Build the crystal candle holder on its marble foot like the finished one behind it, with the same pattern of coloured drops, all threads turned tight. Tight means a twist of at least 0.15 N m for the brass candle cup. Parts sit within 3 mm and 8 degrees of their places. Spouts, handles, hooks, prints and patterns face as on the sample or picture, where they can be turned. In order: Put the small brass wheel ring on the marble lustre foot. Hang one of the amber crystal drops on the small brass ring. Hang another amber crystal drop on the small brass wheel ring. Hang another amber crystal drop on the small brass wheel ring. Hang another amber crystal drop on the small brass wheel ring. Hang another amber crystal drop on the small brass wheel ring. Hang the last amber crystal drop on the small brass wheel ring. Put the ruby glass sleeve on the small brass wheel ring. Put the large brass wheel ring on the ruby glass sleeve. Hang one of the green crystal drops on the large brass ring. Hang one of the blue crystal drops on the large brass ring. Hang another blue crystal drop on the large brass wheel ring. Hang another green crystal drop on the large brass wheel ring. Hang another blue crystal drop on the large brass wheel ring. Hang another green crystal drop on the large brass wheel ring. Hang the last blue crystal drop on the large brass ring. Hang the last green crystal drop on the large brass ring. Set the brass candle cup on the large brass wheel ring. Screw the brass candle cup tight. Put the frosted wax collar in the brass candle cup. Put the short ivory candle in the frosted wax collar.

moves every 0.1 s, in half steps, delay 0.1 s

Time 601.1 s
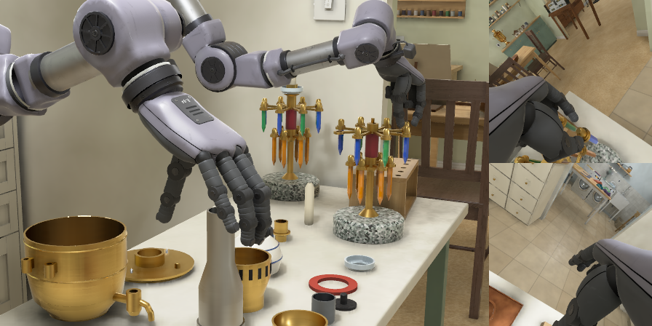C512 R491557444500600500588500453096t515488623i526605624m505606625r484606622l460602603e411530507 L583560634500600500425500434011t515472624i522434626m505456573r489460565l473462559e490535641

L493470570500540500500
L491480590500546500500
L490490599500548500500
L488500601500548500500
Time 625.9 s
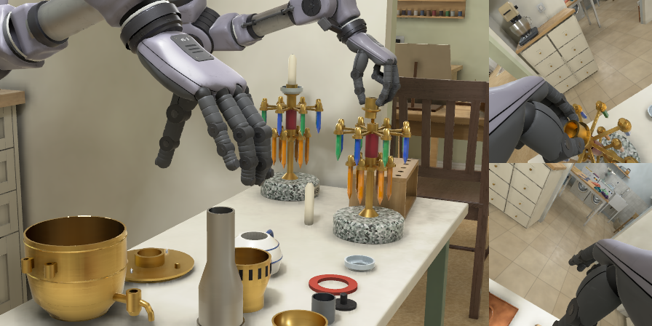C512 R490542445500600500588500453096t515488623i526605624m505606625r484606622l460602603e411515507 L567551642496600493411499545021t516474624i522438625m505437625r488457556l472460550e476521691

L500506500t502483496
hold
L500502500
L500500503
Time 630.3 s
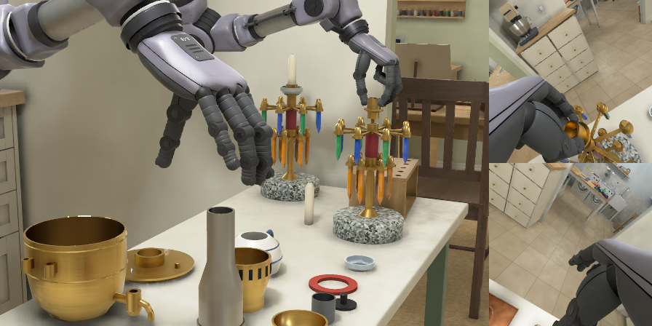C512 R491542445500600500588500453096t515488623i526605624m505606625r484606622l460602603e411515507 L568552642496600493411499545021t515474625i522439625m505437625r488457556l472460550e476521690

L496502502
L499504501
L500506500
hold
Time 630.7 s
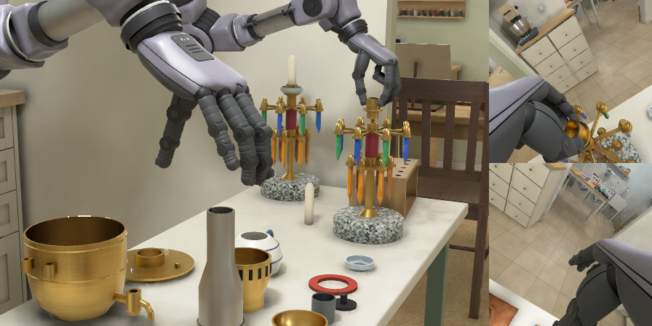C512 R491542445500600500588500453096t515488623i526605624m505606625r484606622l460602603e411515507 L568552642496600493411499545021t515474625i522438626m505437625r488457556l472460550e476521690

hold
L496504502
L494502503
L497504503
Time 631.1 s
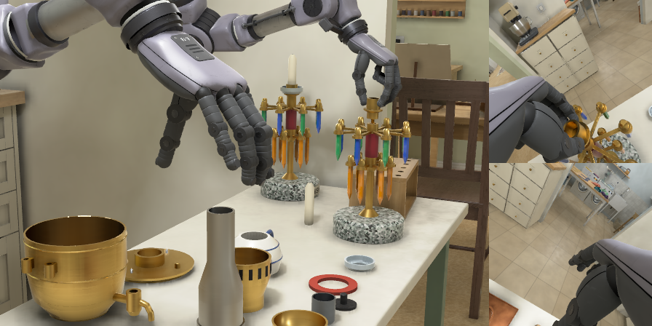C512 R491542444500600500588500453096t515488623i526605624m505606625r484606622l460602603e411515507 L568552642496600493411499545021t515474625i522438626m505437625r488457556l472460550e476521690

hold
hold
L497506500
hold
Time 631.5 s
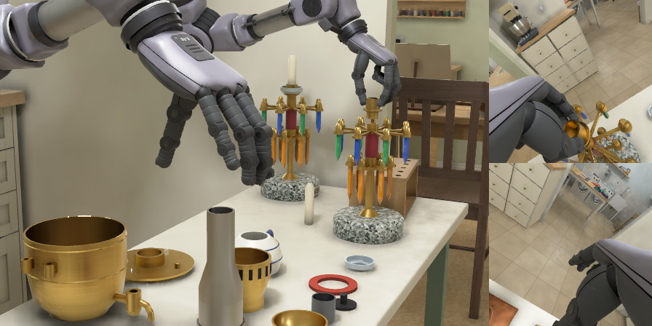C512 R491542444500600500588500453096t515488623i526605624m505606625r484606622l460602603e411515507 L567552642496600493411499545021t515474625i522438626m505437625r488457556l472460550e476521691

L497502503
hold
L497504503
hold
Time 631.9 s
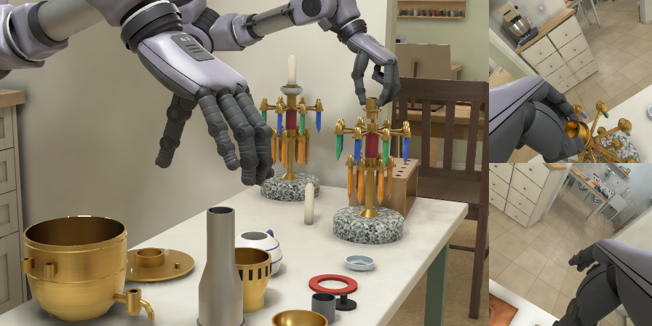C512 R491542445500600500588500453096t515488623i526605624m505606625r484606622l460602603e411515507 L567552642496600493411499545021t515474625i522438626m505437625r488457556l472460550e476521691

L499506501
hold
hold
L497504506
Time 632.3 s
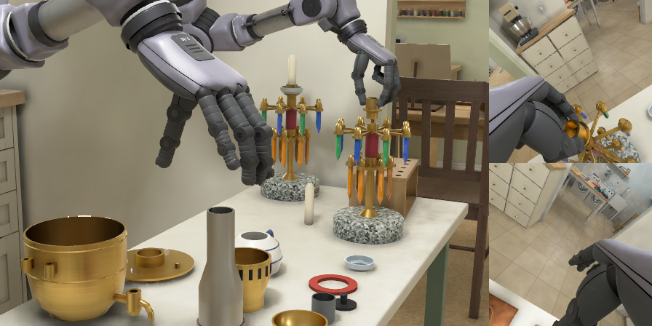C512 R491542444500600500588500453096t515488623i526605624m505606625r484606622l460602603e411515507 L567552642496600493411499545021t515474625i522438626m505437625r488457556l472460550e476521691

hold
L499502507
L500500506
hold
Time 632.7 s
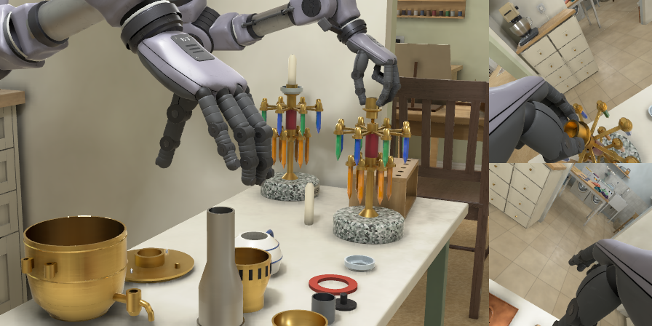C512 R491542444500600500588500453096t515488623i526605624m505606625r484606622l460602603e411515507 L567552643496600493411499545021t515474625i522438626m505437625r488457556l472460550e476520692

hold
L503500500
L504500498
L503502497
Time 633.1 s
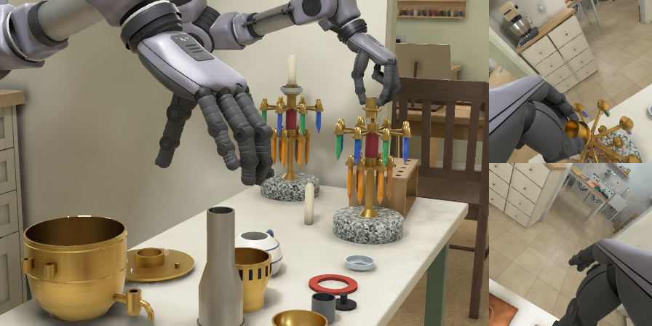C512 R491542445500600500588500453096t515488623i526605624m505606625r484606622l460602603e411515507 L568551644496600493411499545021t515474625i522438626m505437626r488457556l472460550e476520692

L501504499
L500504500
hold
L500500500
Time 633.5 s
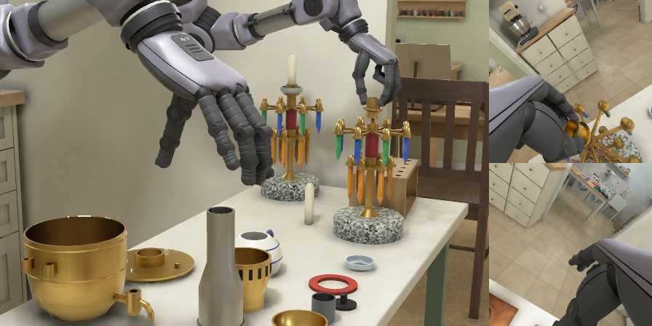C512 R491542445500600500588500453096t515488623i526605624m505606625r484606622l460602603e411515507 L568552643496600493411499545021t515474625i522438626m505437626r488457556l472460550e476520691

L503500500
L504500498
L504498496
hold
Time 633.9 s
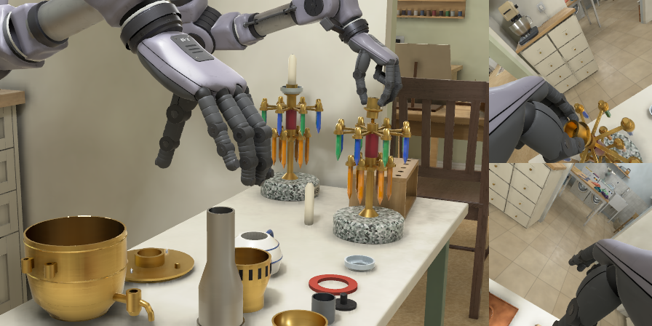C512 R491542445500600500588500453096t515488623i526605624m505606625r484606622l460602603e411515507 L568552643495600493411499545021t515474625i522438626m505437626r488457556l472460550e477520691

L503498500
L501502501
L500504500
L499506499
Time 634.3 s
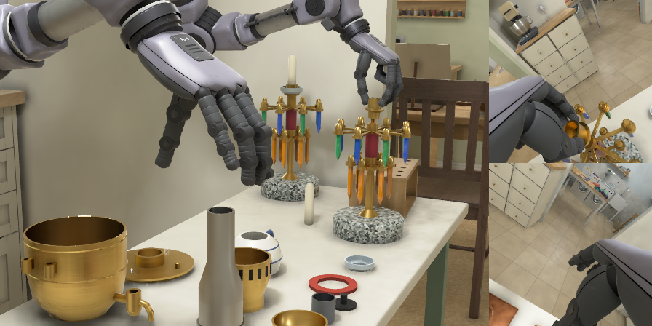C512 R491542445500600500588500453096t515488623i526605624m505606625r484606622l460602603e411515507 L569552643496600493411499545021t515474625i522438626m505437626r488457556l472460550e477520690

L500506500
L501506501
L501506501
L501506499
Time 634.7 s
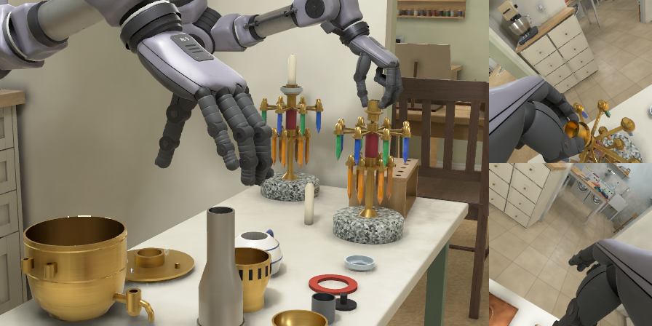C512 R490542445500600500588500453096t515488623i526605624m505606625r484606622l460602603e411515507 L569553643496600493411499545021t515474625i522438626m505437626r488457556l472460550e476521690

L499506499
hold
hold
L501504501500500503500t501482495m500502500
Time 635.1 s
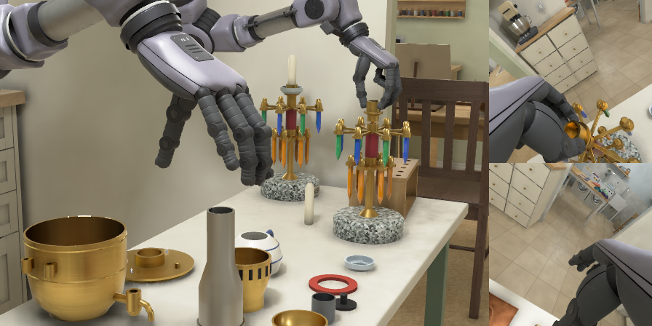C512 R490542444500600500588500453096t515488623i526605624m505606625r484606622l460602603e411515507 L568553643496600493411499545021t515475625i522439625m505438625r488457556l472460550e476521690

L500504500
hold
L500500500
hold
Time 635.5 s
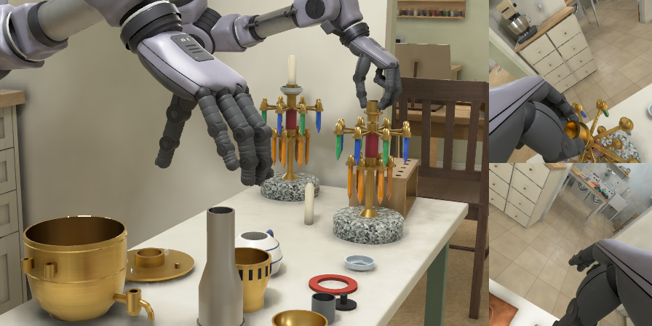C512 R491542445500600500588500453096t515488623i526605624m505606625r484606622l460602603e411515507 L568553643495600493411498545021t515475625i522439625m505438626r488457556l472460550e476521690

hold
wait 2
L500500500500518500500t502479494m500504498
L500500500500540500500t502478494i499511496
L500500500500562500500
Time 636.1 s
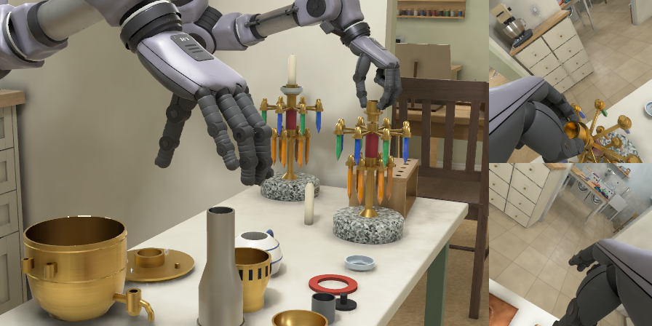C512 R490542444500600500588500453096t515488623i526605624m505606625r484606622l460602603e411515507 L568553643494600494415498553021t514475624i522439625m505438625r488457556l472460550e477520691

L500500500500580500500
L500500500500590500500
L500500500499592501500
L500500500499592501500
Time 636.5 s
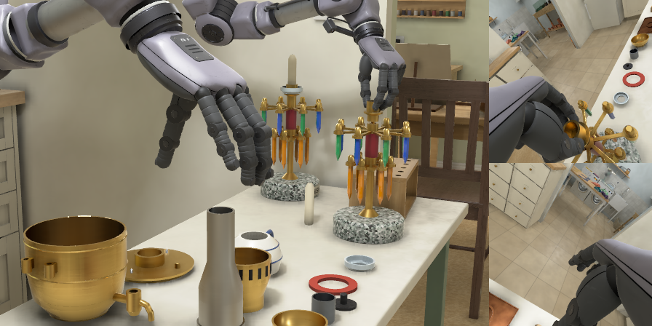C512 R490542445500600500588500453096t515488623i526605624m505606625r484606622l460602603e411515507 L568553643492600498458498591021t515474624i522439625m505437625r488457556l472460550e486514694

L500500500500590500500
L500500500500592500500
L500500500501588501500t502485496i499510497m500504499
L500500500501574501500t500495499i500504499m500502500
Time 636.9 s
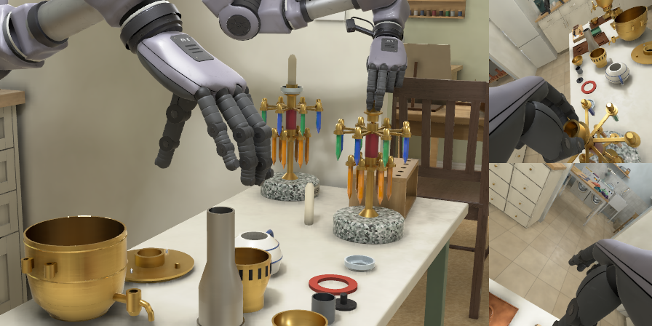C512 R490542445500600500588500453096t515488623i526605624m505606625r484606622l460602603e411515507 L567553643493600503522499597021t515473624i522438625m505437625r488457556l472460550e499510681

L500500500500550500500t500501500i500501500m500500499
L500502503497508492500i500499500m500499500
L502502504494466486500t499501500
L499502504494426489500i500500499m500498500
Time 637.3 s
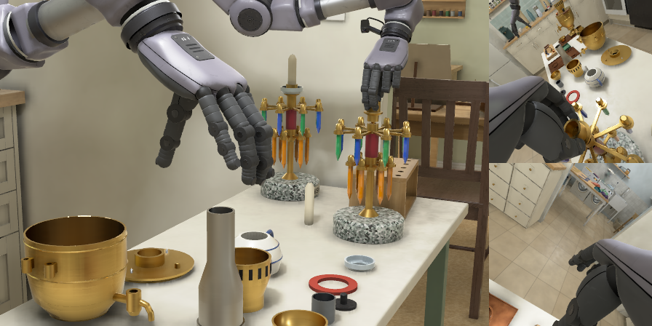C512 R491542444500600500588500453096t515488623i526605624m505606625r484606622l460602603e411515507 L568553643497600503543499590025t515475625i522435626m505436625r488457556l472460550e505507673

L500500503497404494500t500503500i500499500m500497500
L500500500499394499500t500505499i501493499m500493499r500501503l500501503
L501500499499390499500t500503500i501493499m500493500r500501505l500501504
L500500497499388499500t500501500m500496500r500501505l500501505
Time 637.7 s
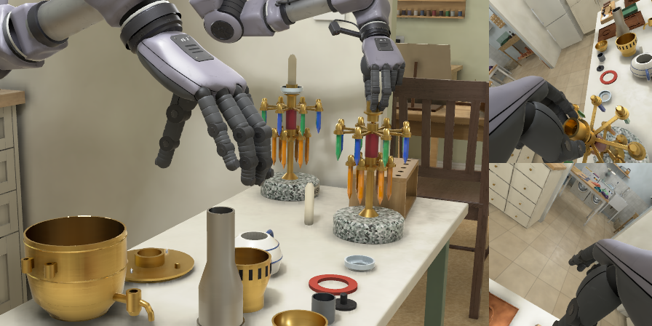C512 R491542445500600500588500453096t515488623i526605624m505606625r484606622l460602603e411514507 L568554643499600501476499597033t515478624i522431625m505430625r488458558l472461552e491512691

L498500496499390499500t500499500i500499500r500501505l500501505
L500498497499392499500m500501500r500501505l500501504
L501498499500392497500r500501504l500501504
L501500499500390497500
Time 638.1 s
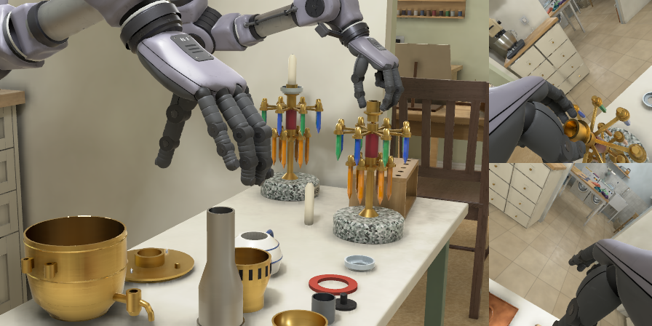C512 R490542445500600500588500453096t515488623i526605624m505606625r484606622l460602603e411515507 L568553643499600500414499551035t515478624i523428625m505428625r489459564l473462558e477520691

L500500497501388499500
L500500500503392500500
L501498499503392500500
L501500499501388499500
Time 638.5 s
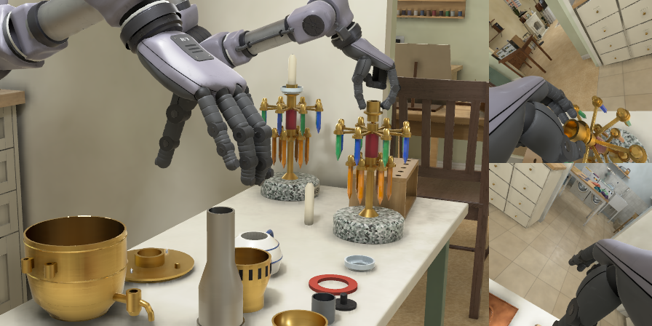C512 R491542445500600500588500453096t515488623i526605624m505606625r484606622l460602603e411515507 L568554643499600499403499474035t515478624i523428625m505429625r489460566l473462560e471529667

L501500499501390499500
L500500500503392500500
L500498500501394501500t500499500i500501500m500501500
L499496499501412501500t500496500i500504500m500505500
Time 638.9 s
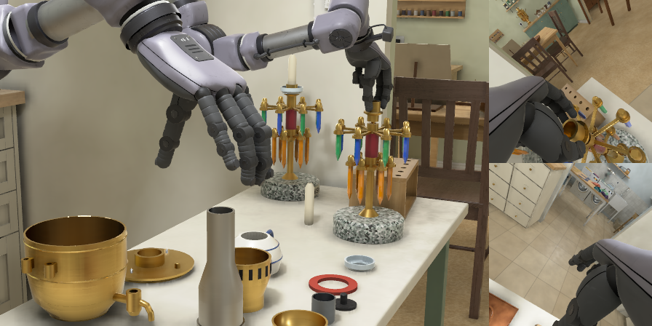C512 R490542445500600500588500453096t515488623i526605624m505606625r484606622l460602603e411515507 L568554643500600499451499413035t515478624i523428625m505429625r489460566l473462560e478527647

L500496500503436500500
L500498500503464500500t500496500i500504500m500505500
L500500500t500496500i500504500m500505500
Lt500496500i500504500m500500499
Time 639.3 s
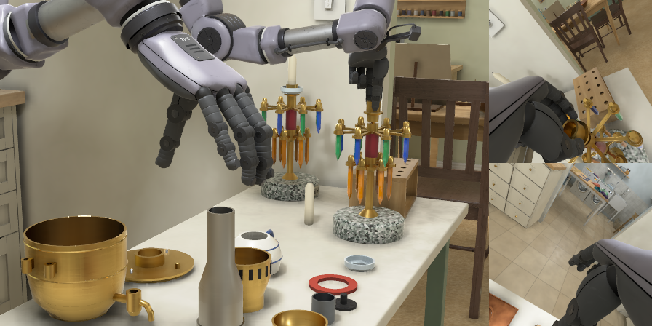C512 R491542445500600500588500453096t515488623i526605624m505606625r484606622l460602603e411515507 L568553643501600500489500401026t515474624i522433625m505433625r489460566l473462560e488521641

Lt500501500i500504500m500499500
L500500500499504501500i500504500
L499500499499522501500t500495499i500501499m500503499
L499500499500546500500t501487497i500504498m500507498r500500498l500500498
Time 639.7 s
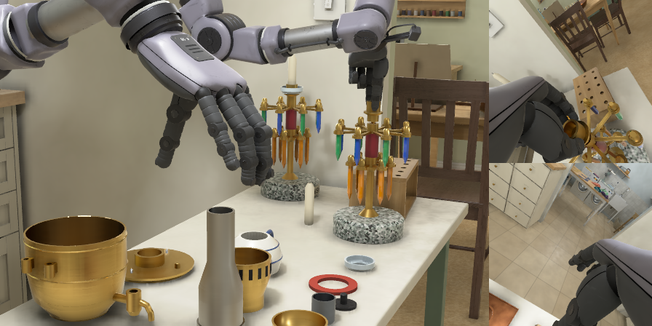C512 R491542445500600500588500453096t515488623i526605624m505606625r484606622l460602603e411515507 L568553643500600500486500401025t515475624i522436626m505433625r489460566l473462560e488521641

L497502497500576500500i500504498r500500497
L499502499500594500500t501488497i499507498l500500497
L500502500500606500500t501487496i499508498m500508497r500500497
L500500500500610500500t501485496i499509498m500509497r500500497l500500498
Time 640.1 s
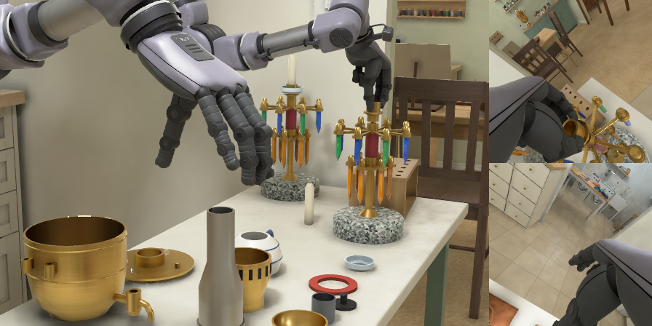C512 R491542445500600500588500453096t515488623i526605624m505606625r484606622l460602603e411514507 L568553643500600500434500425022t515471624i522435625m505434625r489459563l473462557e478527647

L499500501500610500500t501482495l500500498
L499500501499610499500m500509497r500499497l500500498
L499500501497608500500t501481494l500500498
L499502501499608501500r500499497l500499498
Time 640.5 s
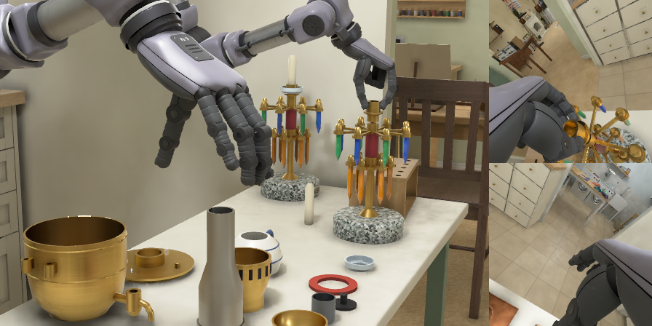C512 R490542444500600500588500453096t515488623i526605624m505606625r484606622l460602603e411514507 L568553643500600501400500495021t515472624i522436625m505435625r488459559l473462555e471529666

L501502501500608500500
L500502503497608500500r500499498l500499498
L500500503496608502500
L501500501499608501500
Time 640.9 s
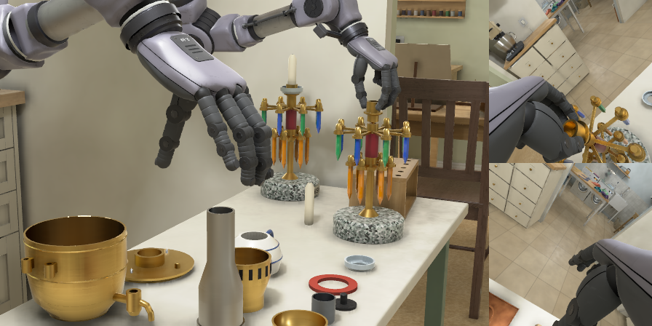C512 R490542445500600500588500453096t515488623i526605624m505606625r484606622l460602603e411514507 L567554643500600501427499568021t515472624i522437625m505436625r488458556l473461552e476521690

L503502503499608501500m500508497l500499499
L503502503499610501500
L503500503499608501500
L503500500499602501500t500485496i500506498m500506498
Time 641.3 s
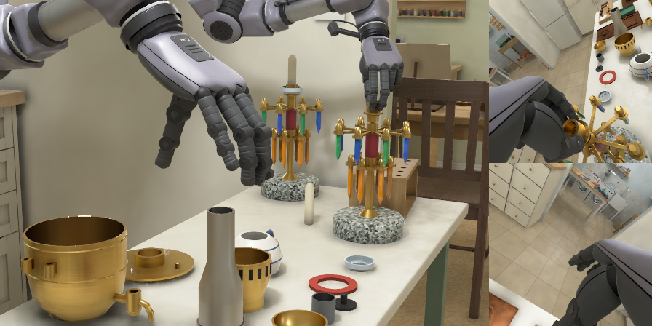C512 R490542445500600500588500453096t515488623i526605624m505606625r484606622l460602603e411515507 L567554643501600501497499600021t516472624i522436625m505436625r488457556l472460551e490512691

L503500500500586503500t500495499i500502499m500502499
L501500499500562503500t500501500i500499500m500499500
L501500499500512503500
L501500499501466501500t499501500m500499500
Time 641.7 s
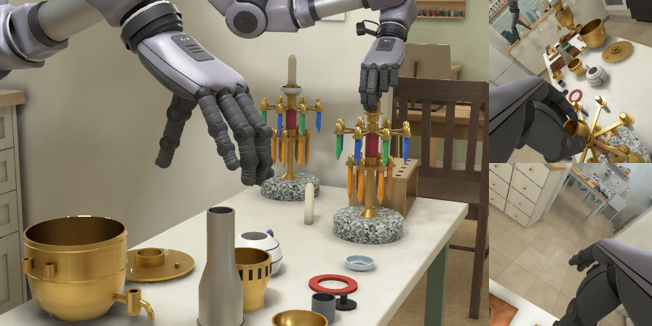C512 R491542445500600500588500453096t515488623i526605624m505606625r484606622l460602603e411515507 L567554643501600499549500587024t517474624i522435625m505435625r488457556l472460551e503509676

L500502500501426501500i500499500m500499500
L500500500500404500500t499502500i500497500m500497500
L499500501500394500500t500504500i500496500m500496500
L499500499499392499500
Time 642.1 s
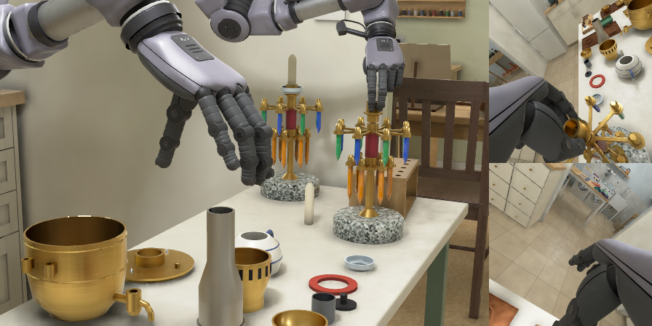C512 R491542445500600500588500453096t515488623i526605624m505606625r484606622l460602603e411515507 L568554643500600501495499600028t516476624i522433625m505433625r488457556l472460551e495511687

L500500497499390499500t500502500i500497500m500497500r500501503l500501503
L501500499499390499500r500502506l500501504
L501500499499392499500t499500500r500503507l500501504
L501500499499392499500r500501506l500501505
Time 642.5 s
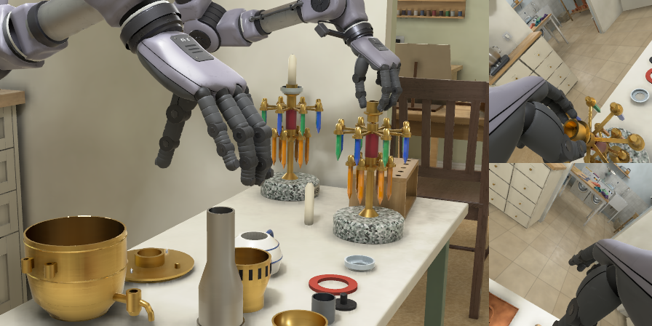C512 R490542445500600500588500453096t515488623i526605624m505606625r484606622l460602603e411515507 L568554643499600500426499567034t516478624i523429625m505429625r489459560l473461554e479518693

L500500500501390499500r500500504
L501500501503392500500l500501503
L501500501503390500500
L500502500503388500500r500500501l500500501
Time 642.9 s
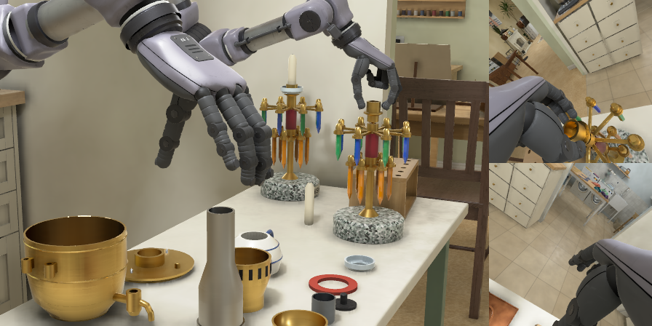C512 R490542445500600500588500453096t515488623i526605624m505606625r484606622l460602603e411515507 L568554643500600499400500493034t515478624i523429625m505429625r489460565l473462559e471528674

L501502499501390501500
L501500499501392501500
L500498500504390501500
L500500500504396501500t500498500i500501500m500501500
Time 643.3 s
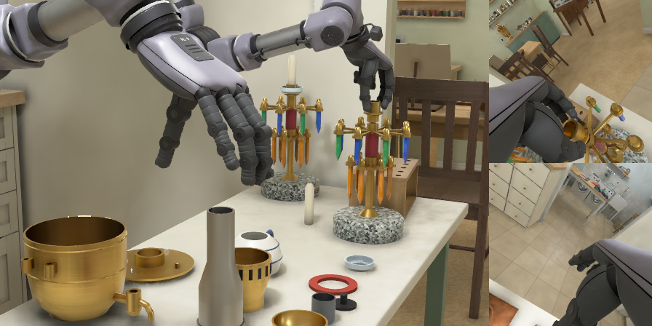C512 R491542445500600500588500453096t515488623i526605624m505606625r484606622l460602603e411515507 L568554643500600498435499424034t515478624i523429625m505429625r489460566l473462559e475528651

L501498499501414501500t500495500i500504500m500504500
L500498500501436501500t500495500
L499500501501466501500t500495500i500504500m500504500
L500500500501488501500t500496500i500504500m500504500
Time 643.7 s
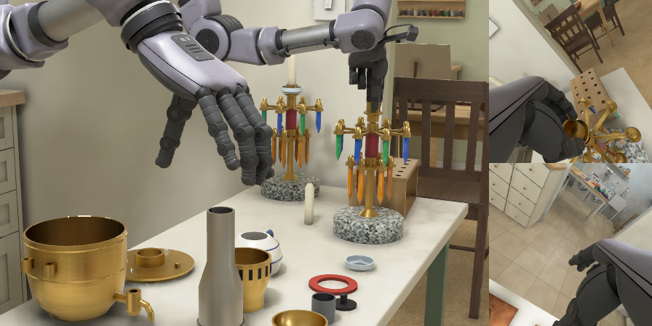C512 R491542445500600500588500453096t515488623i526605624m505606625r484606622l460602603e411515507 L568554643500600499487500401026t515474624i522432625m505432625r489460566l473462559e487522641

Lt500501500i500504500m500504500
Lt500499500i500499500m500499500
L499500499500504500500t501491498i500503499m500503499r500500499l500500499
L499500499500522500500t502483495i500506498m500506497r500500497l500500497
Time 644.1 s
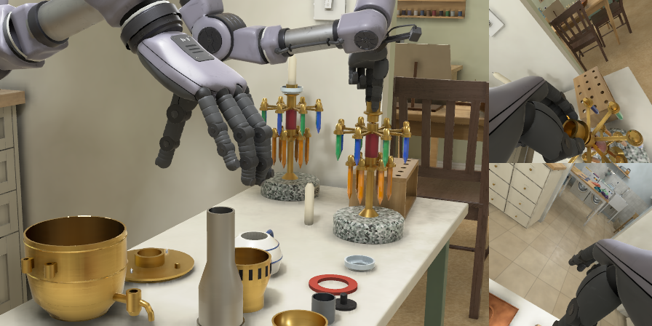C512 R491542445500600500588500453096t515488623i526605624m505606625r484606622l460602603e411515507 L568554643500600500488500401025t515474625i522434625m505434625r489460566l473462559e488521640

L500500500500546500500t502480493i499509497m500509496
L500500500500574500500t501482494m500509496r500500497
L500500500500596500500t501482495i499510498m500510497r500500497l500500498
L500500500500606500500i499509498m500509497l500500498
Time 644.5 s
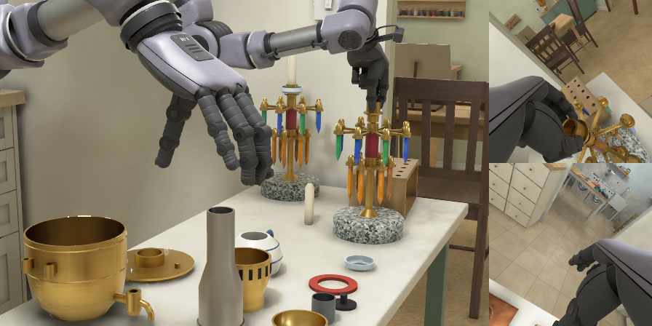C512 R490542444500600500588500453096t515488623i526605624m505606625r484606622l460602603e411515507 L568554643500600500449500414021t515471624i522435625m505434624r489460563l473462556e482525644

L500500500500606500500r500500497l500500498
L500500500500608500500t501481494r500499497l500499498
L500500500499608499500
L501500501499610499500r500499497l500499498
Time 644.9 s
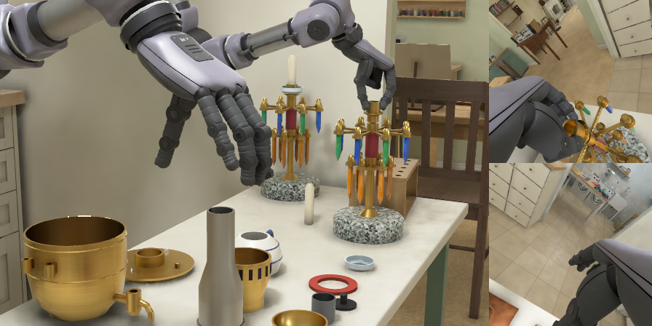C512 R490542444500600500588500453096t515488623i526605624m505606625r484606622l460602603e411514507 L568554643499600501403500476021t515471624i522436625m505435625r488459559l473462554e471530660

L501500501499606501500
L501500501499608501500
L501500501497606500500r500499499l500499498
L501500501497606500500
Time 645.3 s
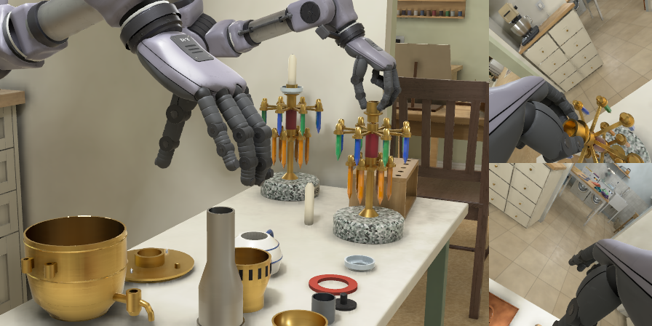C512 R490542445500600500588500453096t515488623i526605624m505606625r484606622l460602603e411514507 L567554643500600502415499553021t515472624i522436625m505436625r488458556l473461552e474524685

L501500501497606503500
L501500501497606503500
L501500501499608501500
L503500500499610501500
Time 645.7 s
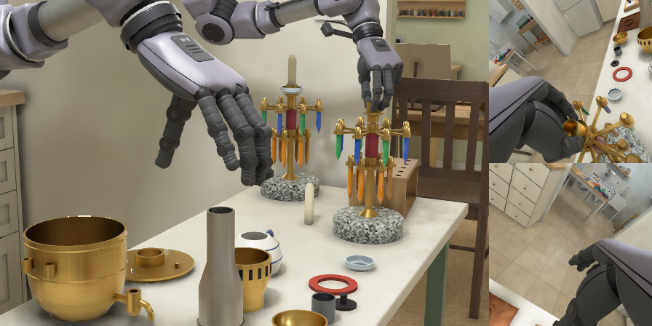C512 R490542445500600500588500453096t515488623i526605624m505606625r484606622l460602603e411515507 L567554643501600501477499597021t515472624i522436625m505436625r488458556l472460551e486514694

L503500500500604503500t501485496i500506498m500506498
L501498499500584503500t500495499i500502500m500502500
L501498499500560503500t499500500i500501500m500499500
L500500497500514503500t499501500i500499500
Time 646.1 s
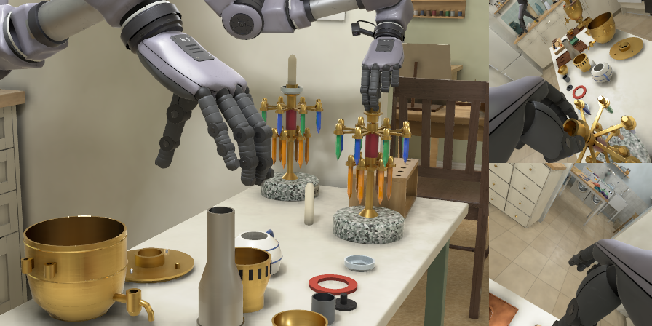C512 R491542445500600500588500453096t515488623i526605624m505606625r484606622l460602603e411515507 L567554643501600500543499590022t517472624i522435625m505435625r488458556l472460551e501509679

L500500497500468503500m500499500
L500502500501428501500t499500500i500499500m500498500
L499500501500402500500t500502500i500497500m500496500
L497500500500392500500t500503500i500495500m500496500
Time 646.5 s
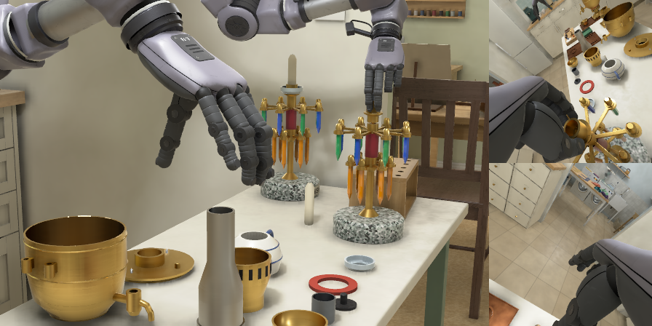C512 R491542444500600500588500453096t515488623i526605624m505606625r484606622l460602603e411515507 L568554643501600501514499599026t515475625i522433625m505434625r488458556l472460551e499510682

L499500499499392501500t500503499i500496500
L500500497497390500500m500498500r500502504l500501504
L500502500499390499500t500501500r500501505l501502505
L501502499500392497500r500500506l501502506
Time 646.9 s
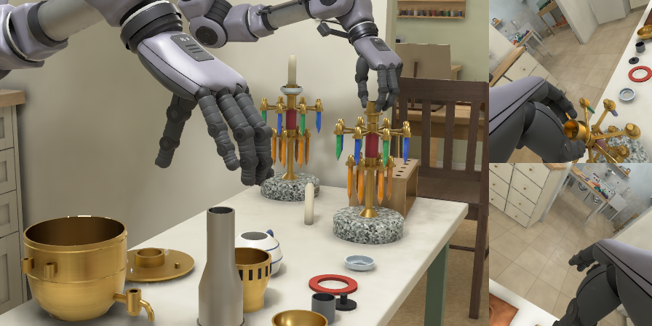C512 R490542445500600500588500453096t515488623i526605624m505606625r484606622l460602603e411514507 L567554643499600500440499580033t515478624i523429625m505430625r488459558l472461553e483515695

L501500499501390499500r500501506l500501505
L500500500500390500500
L501500501501390499500m500499501r500501503l500500502
L503502500503388500500l500500501
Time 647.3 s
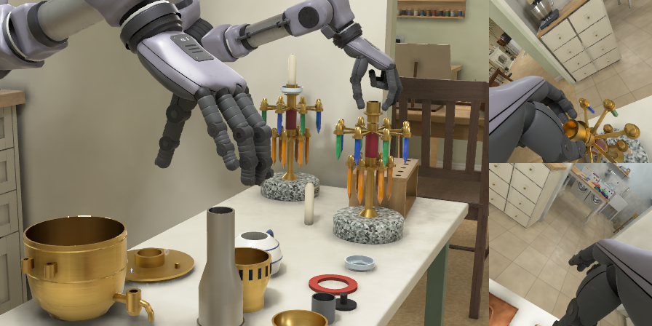C512 R490542445500600500588500453096t515488623i526605624m505606625r484606622l460602603e411515507 L568554643500600499401500514034t515478624i523429625m505429625r489460565l473462558e472526680

L501502499501388501500r500500501
L501500499501390501500
L500500500504388501500
L500500500504388501500
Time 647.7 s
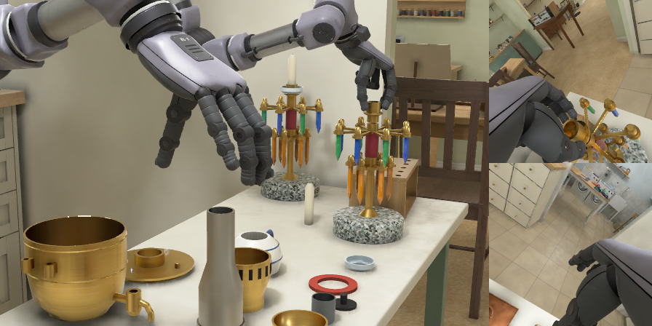C512 R490542445500600500588500453096t515488623i526605624m505606625r484606622l460602603e411515507 L568554643500600499421499438034t515478624i523429625m505428626r489460566l473462559e473529656

L500500500501394501500t500498500i500502500m500503500
L500498500501412501500t500495500i500505500m500506500
L500498500503436503500t500495500
L499500499501466501500t500495500i500505500m500506500
